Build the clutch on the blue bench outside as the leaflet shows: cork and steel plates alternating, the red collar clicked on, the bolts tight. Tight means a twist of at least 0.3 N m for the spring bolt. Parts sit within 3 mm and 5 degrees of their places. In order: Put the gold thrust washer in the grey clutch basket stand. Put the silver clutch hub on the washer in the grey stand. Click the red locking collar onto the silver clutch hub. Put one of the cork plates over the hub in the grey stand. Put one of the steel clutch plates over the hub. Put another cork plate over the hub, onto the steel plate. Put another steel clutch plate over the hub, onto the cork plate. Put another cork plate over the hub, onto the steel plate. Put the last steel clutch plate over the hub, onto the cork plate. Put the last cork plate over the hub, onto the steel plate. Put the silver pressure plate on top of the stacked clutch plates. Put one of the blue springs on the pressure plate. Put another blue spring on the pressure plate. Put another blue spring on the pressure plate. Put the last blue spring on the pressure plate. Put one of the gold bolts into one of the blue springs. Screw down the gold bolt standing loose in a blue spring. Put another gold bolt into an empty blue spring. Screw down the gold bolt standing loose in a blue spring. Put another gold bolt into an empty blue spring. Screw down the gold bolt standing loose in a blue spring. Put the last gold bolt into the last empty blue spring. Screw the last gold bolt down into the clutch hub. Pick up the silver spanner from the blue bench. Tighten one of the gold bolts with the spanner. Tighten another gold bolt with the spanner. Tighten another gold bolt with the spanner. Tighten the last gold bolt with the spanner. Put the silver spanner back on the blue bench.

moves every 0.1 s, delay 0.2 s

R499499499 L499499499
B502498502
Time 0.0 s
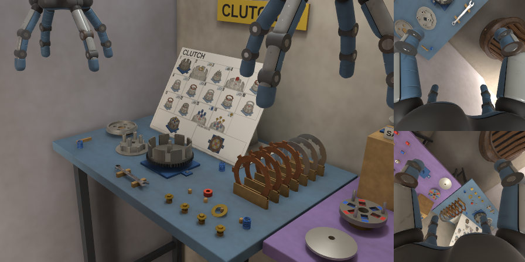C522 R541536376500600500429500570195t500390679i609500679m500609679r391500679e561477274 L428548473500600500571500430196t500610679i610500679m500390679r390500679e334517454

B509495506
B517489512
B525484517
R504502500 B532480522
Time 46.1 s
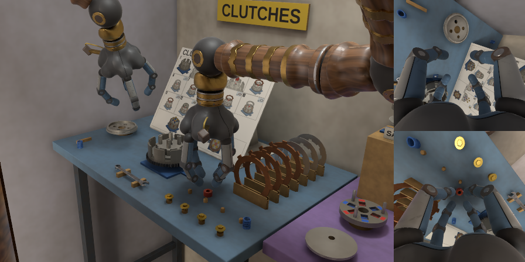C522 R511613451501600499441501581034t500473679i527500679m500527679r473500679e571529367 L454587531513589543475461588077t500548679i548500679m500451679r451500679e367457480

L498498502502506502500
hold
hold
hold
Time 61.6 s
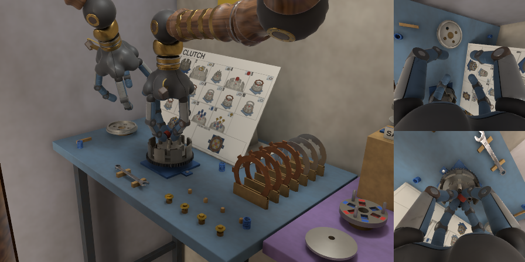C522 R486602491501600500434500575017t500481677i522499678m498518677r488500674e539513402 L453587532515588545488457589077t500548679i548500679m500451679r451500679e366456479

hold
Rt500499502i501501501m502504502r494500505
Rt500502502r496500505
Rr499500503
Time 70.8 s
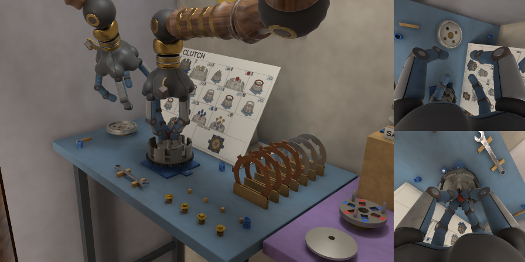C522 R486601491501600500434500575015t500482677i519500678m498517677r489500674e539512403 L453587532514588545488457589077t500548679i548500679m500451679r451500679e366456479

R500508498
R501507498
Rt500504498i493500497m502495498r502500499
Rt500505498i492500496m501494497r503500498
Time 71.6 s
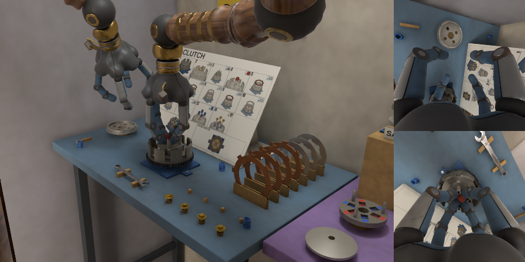C522 R486604491500600500433500575015t500482677i519499677m499516676r489500673e538513402 L453587532514588545488457589077t500548679i548500679m500451679r451500679e366457479

Rt500501500i499500500m500499500
R502502499t500499500i501500500m500501500r499500500
R502498499
R501493499
R500490498
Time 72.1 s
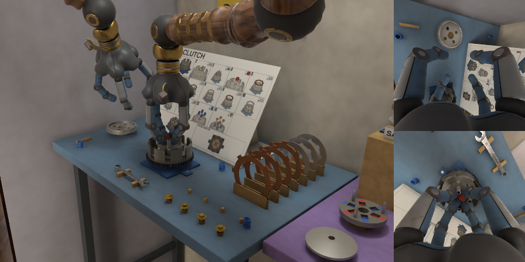C522 R486605491500600500433500575016t500481678i521499678m499517676r489500673e538513402 L453587532515588545488457589077t500548679i548500679m500451679r451500679e366457479

R500490497
hold
Ri498500499
R500499499
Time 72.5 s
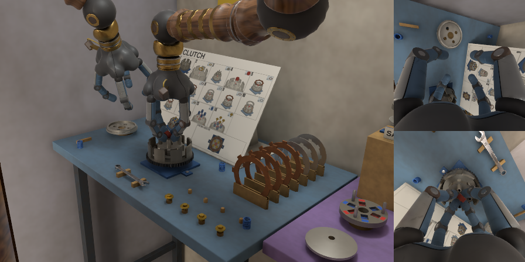C522 R486602491500600500433500575017t500481677i521499678m499518676r489500673e539513402 L453587532515588545488457589077t500548679i548500679m500451679r451500679e366456479

hold
hold
hold
Rt500500502i502501501m501503503r492500506
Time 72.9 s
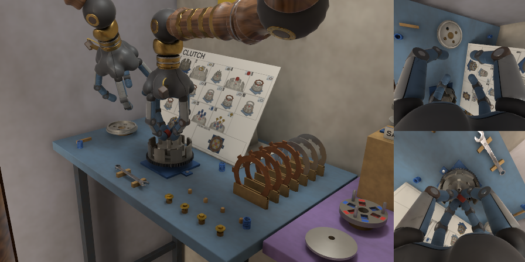C522 R486602491500600500433500575017t500481677i520499678m499518676r489500673e539512402 L453587532514588545488457589077t500548679i548500679m500451679r451500679e366456479

Rt500502501m501500502r495500505
Rt500503501i503500501m501499502r497500504
Rt500505500m500495500r502500501
Rt500500499m500500499r504500501
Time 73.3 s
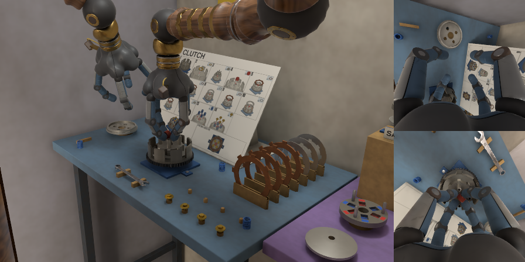C522 R486602491500600500433500575018t500482679i522500678m500519679r483500678e539512402 L453587532514588545488457589077t500548679i548500679m500451679r451500679e366456479

Rt500499499m500500499r504500500
Rr505500500
Rr506500500
Rr505500500
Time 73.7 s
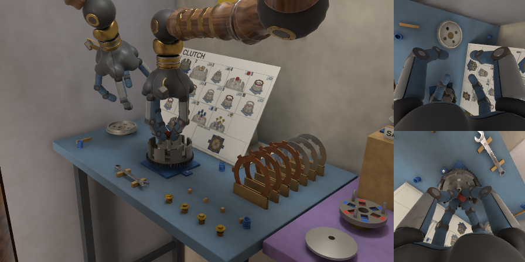C522 R486602491500600500433500575019t500481679i523500679m500520679r487500679e539512402 L453587532514588545488457589077t500548679i548500679m500451679r451500679e366456479

Rm500499499r502500499
Rt500511494i483500492m500483491r516500489
Rt500520488i471500482m500471481r528500478
Rt500517490i476500485m500475484r522500483
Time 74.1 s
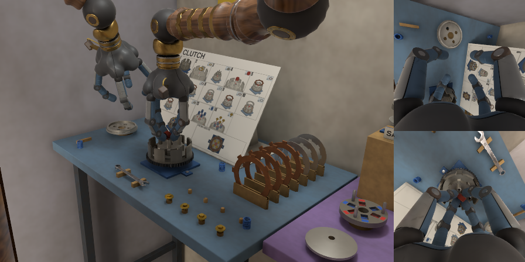C522 R486602491500600500433500575015t500483678i521500678m500517678r493500677e539512402 L453587532514588545488457589077t500548679i548500679m500451679r451500679e366456479

R500501498t500518489i472501482m502474483r524499482
R500504498t500517488i466500476m502473480r527500479
R501509499t500518488i465500475m502472479r528500476
R501512499m502471478r529500475
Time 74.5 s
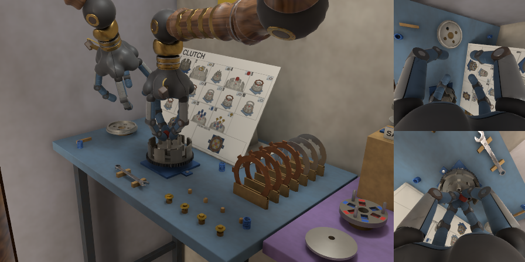C522 R486603491500600500433500575005t500487676i520500677m498512675r497500675e538513402 L453587532514588545488457589077t500548679i548500679m500451679r451500679e366456479

R500513498t500520486i464500474m502470477r530500475
R499518497t500524483i460501470m501466473r533501472
R499519496t500527480i457501466m501463469r535501468
R499517496t500528479i455501464m501462467r536501467
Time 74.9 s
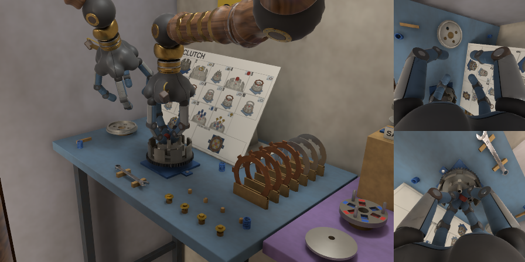C522 R486605492500600501434500575005t500487676i521499678m499512675r498499672e537513402 L453586532515588545488457589077t500548679i548500679m500451679r451500679e366456479

R499509496e496500502
R499500496
R499495496
R499491496r537501466
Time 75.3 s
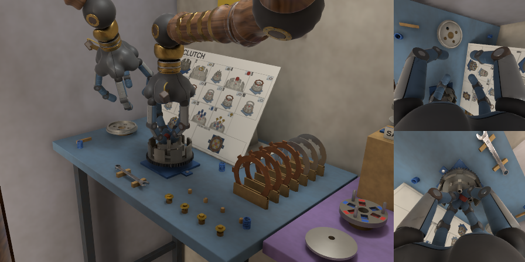C522 R486604492500600500433500575005t500487676i521500677m499512675r498499673e538513403 L453587532514588545488457589077t500548679i548500679m500451679r451500679e366457479

R500491497t500526480i458500466m501463469r535501467
R500494497t500522485i464500474m502469477r530501476
Rt500519487i467500477m502473480r526501479
hold
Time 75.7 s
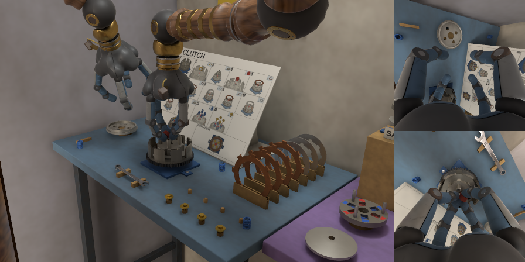C522 R486602491500600500433500575005t500487676i521500677m498512675r498499674e539512403 L453586532515588545488457589077t500548679i548500679m500451679r451500679e366456479

Rt500516490i473500483m501477484r522500484
Rt500506497i489500495m501491495r509500495
Rt500500499i500501500m501500500r500501500
Rt500499500i501500500m500501500r499500500
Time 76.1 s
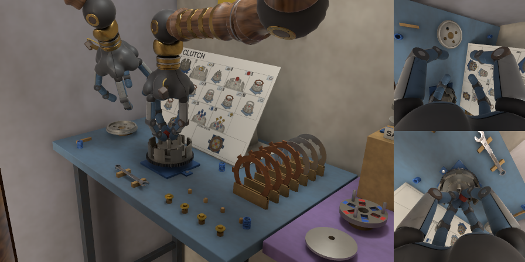C522 R486602491500600500433500575007t500486677i521500678m498513676r497499675e539512403 L453587532514588545488457589077t500548679i548500679m500451679r451500679e366456479

Rt500499499i501500499m500501499r498501499
Rt500499499i501500499m500501499r498501499
Ri501500499r498501500
Rr498500500
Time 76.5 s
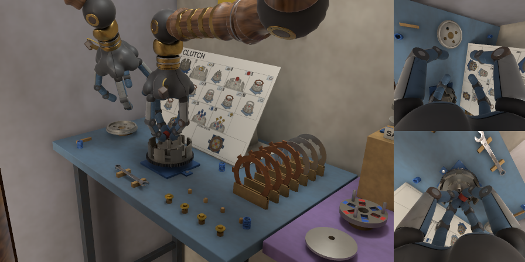C522 R486602491500600500433500575013t500483677i524500678m498516676r495499674e539512403 L453587532514588545488457589077t500548679i548500679m500451679r451500679e366456479

hold
R500502498
R500506498
R500508498r498500501
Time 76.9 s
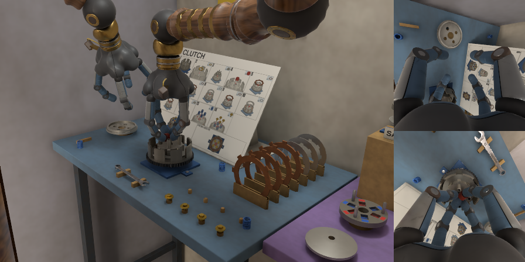C522 R486603491500600500433500575014t500483676i525500678m498517676r494499674e539512402 L453587532514588545488457589077t500548679i548500679m500451679r451500679e366456479

R501506499t500498501m501502501r492500503
R500504498r491500503
R500503498r488501505
Ri499500500r487501506
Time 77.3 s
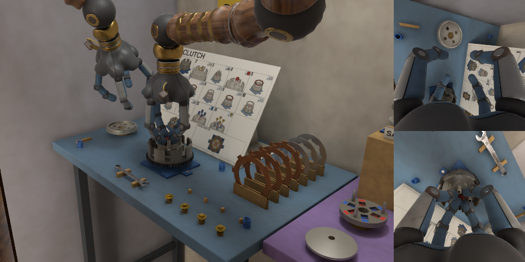C522 R486605491500600500433500575017t500481677i525500678m499518677r494499672e538513402 L453587532515588545488457589077t500548679i548500679m500451679r451500679e366456479

Rr486501507
Rr485501508
Rt500497502i502500501m501504502r480501510
Rt500501502i497500501m501499502r489501508
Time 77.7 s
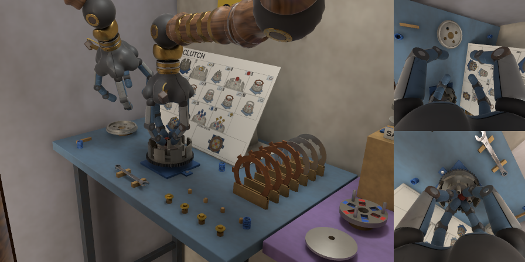C522 R486605491500600500433500575018t500481677i525500678m499518677r491499672e537513402 L453587532515588545488457589077t500548679i548500679m500451679r451500679e366456479

Rr494501505
Rt500503500i495500500
Ri498500499m501499499r502500499
Rt500502499i497501498m501497498r503500498
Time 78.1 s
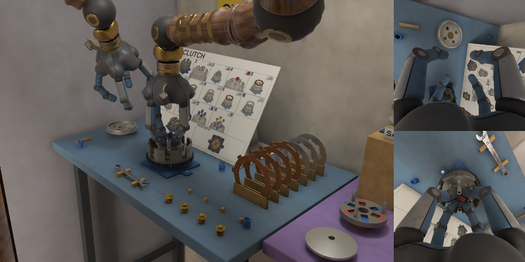C522 R486606491500600500433500575017t500482679i523499679m499519679r481500679e537514402 L453587532514588545488457589077t500548679i548500679m500451679r451500679e366456479

Rt500501500i495501500m501499500r501500500
Rt500500501i494501500
R500497498t500501499i497501498m501498499r502500499
R501497499
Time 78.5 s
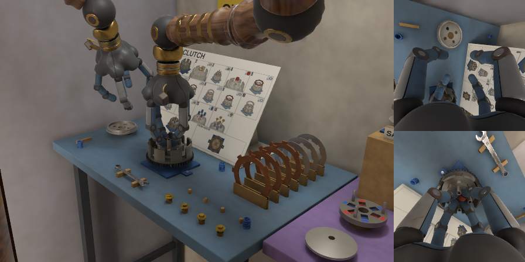C522 R486605491500600500433500575016t500483679i521499680m499519679r482500679e537514402 L453587532514588545488457589077t500548679i548500679m500451679r451500679e366456479

R501496499i499501498r501500499
hold
Ri498501499
hold
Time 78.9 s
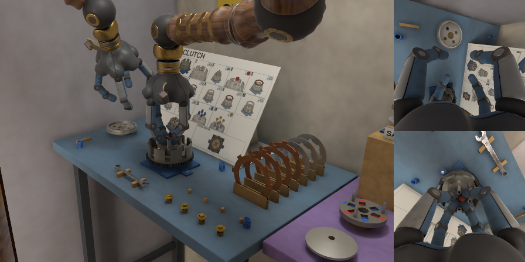C522 R486605491500600500433500575016t500483678i522499679m499518679r484500678e538513402 L453587532514588545488457589077t500548679i548500679m500451679r451500679e366456479

hold
hold
Ri499500500m500499500
Rt500499500i501500500m500501500
Rt500498500i502500500m500502500r498500500
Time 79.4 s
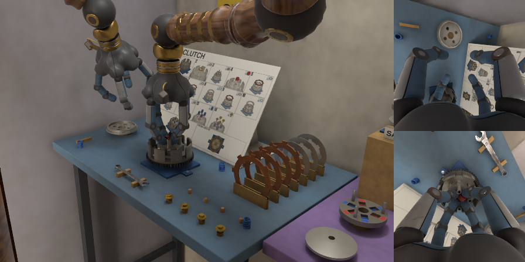C522 R486605491500600500433500575015t500483678i522499679m499518679r484500678e538513402 L453587532514588545488457589077t500548679i548500679m500451679r451500679e366456479

Rt500498500i502500500
Rr498500500
Rt500498501i500501500m500502500r497500501
R500501498i498501500m501502500r497500501
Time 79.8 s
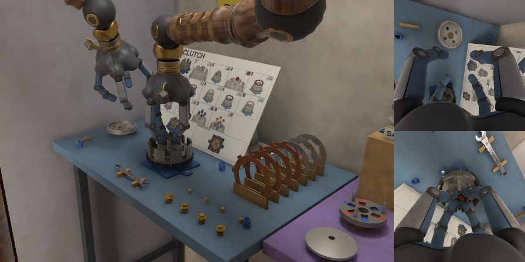C522 R486604491500600500433500575019t500481678i524499679m499520679r482500678e538513402 L453587532514588545488457589077t500548679i548500679m500451679r451500679e366456479

R500503498t500498500r497500501
hold
Rt500499500
hold
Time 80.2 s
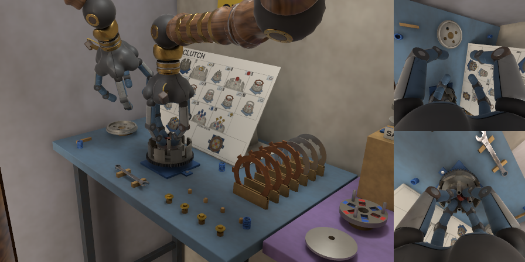C522 R486605491500600500433500575023t500479679i523500679m500522679r479500678e537514402 L453587532514588545488457589077t500548679i548500679m500451679r451500679e366456479

Ri498500499
Rt500503500i499500499m500497500r503500500
Rt500505500i499500500m500495500r504500500
Rt500502500i499500500m500498500r502500500
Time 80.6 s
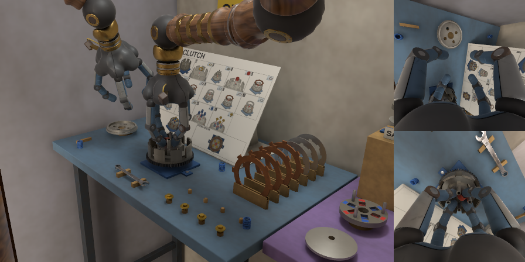C522 R486605491500600500433500575023t500479679i523500679m500522679r479500679e537514402 L453587532514588545488457589077t500548679i548500679m500451679r451500679e366456479

Rt500501499i495500498m500497498r503500498
Rt500503497i490500495m500494495r506500496
Rt500501498i494500497m500497497r502500498
Rt500502499r502500499
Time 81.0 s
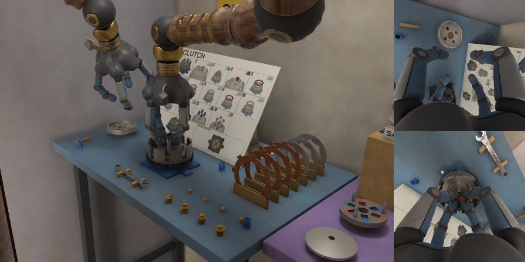C522 R486605491500600500433500575018t500481678i522500679m500519678r483500678e537514402 L453587532514588545488457589077t500548679i548500679m500451679r451500679e366456479

R501495499t500503498i494500497m502497498r502500499
R501491499m502496498
R501488499
R501489498t500504498i492499496m501494497r502500498
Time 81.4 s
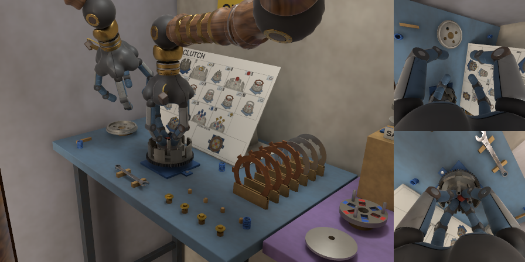C522 R486605491500600500433500575017t500482677i521500678m499518677r486500676e538513402 L453587532515588545488457589077t500548679i548500679m500451679r451500679e366456479

R500493498r503500498
R500498499
R500504499
R500507498t500503499i495500498m502497499r498500502
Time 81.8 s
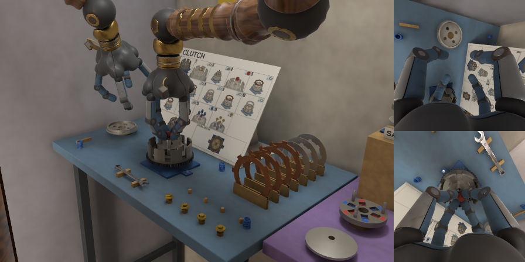C522 R486601491500600500434500575016t500482677i520500678m499518677r489500674e539513402 L453587532514588545488457589077t500548679i548500679m500451679r451500679e366456479

R500508498
R501507498r498500501
R501505498i493499496m502495498r500500499
Rt500504498i492499496r501500499
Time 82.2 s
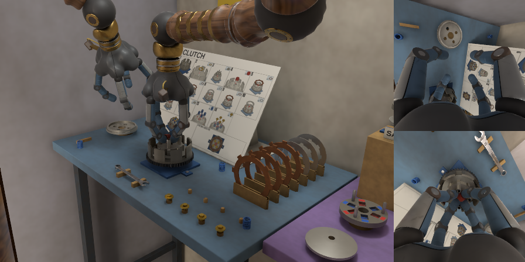C522 R486604491500600500433500575016t500482678i520500678m499518677r488500675e537514402 L453587532515588545488457589077t500548679i548500679m500451679r451500679e366456479

hold
hold
R501498499t500505497i491500495m502493496r503500498
R501496499
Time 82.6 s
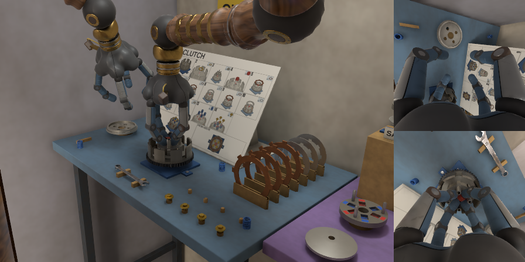C522 R486605491500600500433500575016t500482678i520500678m499518677r488500674e537514402 L453587532514588545488457589077t500548679i548500679m500451679r451500679e366456479

R501494498e499494504
R501493498r501500500
R501491499
R500490499
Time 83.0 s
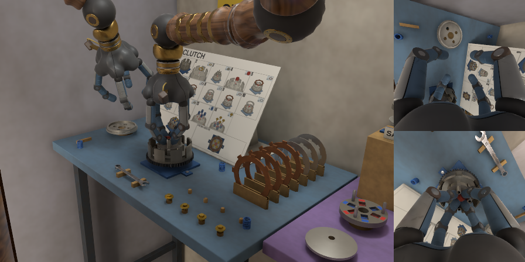C522 R486604491500600500434500575015t500482677i520500678m499517677r490500673e538513402 L453587532515588545488457589077t500548679i548500679m500451679r451500679e366456479

R500488499t499504498i493500497m502495498r499500501
R500486498t499503499i495500498m503497499r497500502
R501480498t499503499
R501476498500499500500
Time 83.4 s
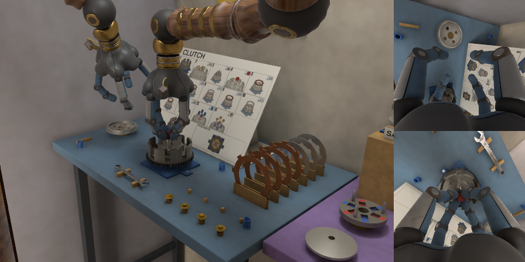C522 R486600491500600500433500575016t500482677i520500678m499518677r490500674e540511403 L453587532514588545488457589077t500548679i548500679m500451679r451500679e366456479

R504482496500496500500t499503498m502496498r499500500
R508492493500492500500
R516505488499484500500
R523515483499476500500t499503498i493500496m502495497r501500499e519503490
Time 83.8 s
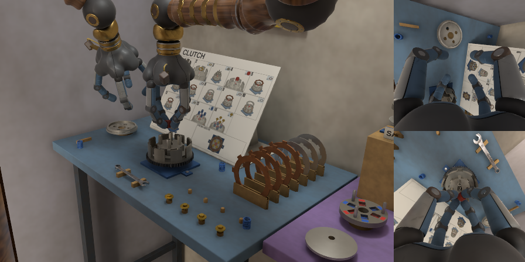C522 R487592490501600500430500572016t500482677i520500678m500518678r487500675e544510402 L453587532515588545488457589077t500548679i548500679m500451679r451500679e366456479

R528521479500471501500t499504498i492500496m502494497r502500499e525506486
R532523478500469501500t499505498i491500496m502493497r503500499e526507483
R532524477500468500500t499505498i491500496r503500499e523507482
R531524477500468500500t499505497i491500495m502493496e521506483
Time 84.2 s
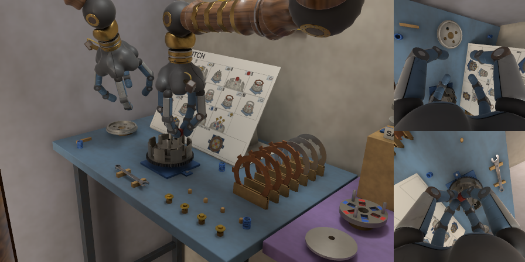C522 R497600483500600500409500541016t500482677i520500678m499518677r488500674e555512395 L453587532515588545488457589077t500548679i548500679m500451679r451500679e366456479

R529523478499469500500t499505497e519505484
R526520481499473500500t499505497e516504487
R518514487500481500500e511502491
R512508491500488500500e506500495
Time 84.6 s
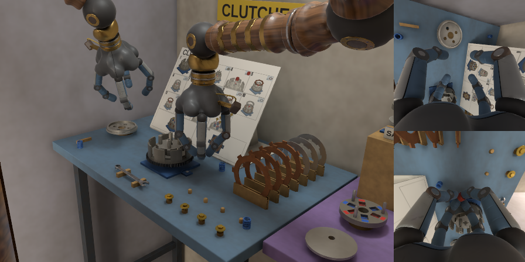C522 R510610474500600500400500495015t500482677i519500677m499517677r491500673e565515387 L453587532514588545488457589077t500548679i548500679m500451679r451500679e366456479

R506503495500494500500
hold
Rt499502499i495499498m504497499r496500502
Rt499502499
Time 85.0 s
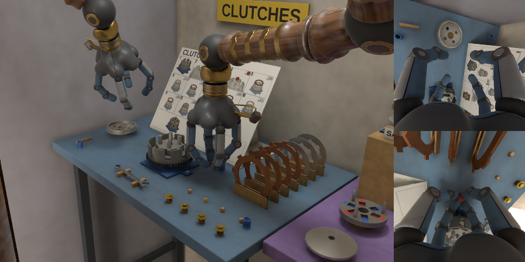C522 R515614471500600500402500479015t500482677i519500677m499517677r491500673e567515385 L453587532514588545488457589077t500548679i548500679m500451679r451500679e366456479

Rt499503499
R500499498499497499500t499503498m502496498r499500500
R498500496497492497500t499503498i494500497
R496501494494485494500t499503498
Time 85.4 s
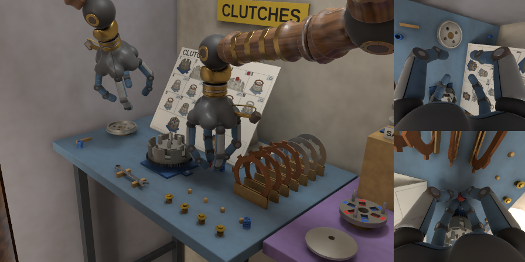C522 R515614471500600500402500479016t500482678i520500678m500518678r487500675e567515385 L453587532514588545488457589077t500548679i548500679m500451679r451500679e366456479

R494503492491479492500t499503499r501500500
R492503491489475490500t499504498i493500496m502495497
R492503490489472489500t499505498i491500495m502494497r502500499
R492503489489471489500t499505497m502493496r503500498e466489524
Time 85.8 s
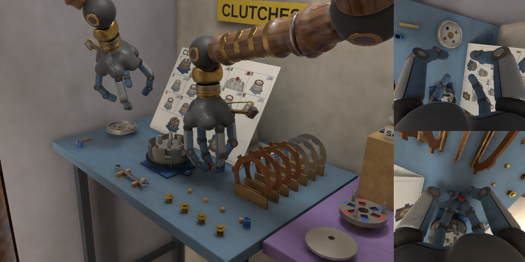C522 R513615468511599490411505454016t500482677i520500678m500518677r488500675e559511394 L453587532514588545488457589077t500548679i548500679m500451679r451500679e366456479

R493504489489472489500t499505497e465491522
R493504489489472489500t499505497e464494519
R493505489489473490500t499505498
R495505491491478491500t499505498
